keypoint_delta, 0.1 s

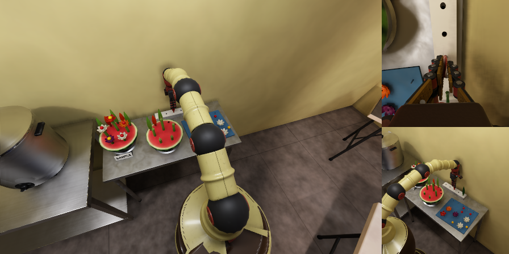R -134 874 844, -1 100 0, -30 0 95, 7. Camera 982, 0 81 59, 100 0 0

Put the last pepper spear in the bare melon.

R500495500498500506502500494
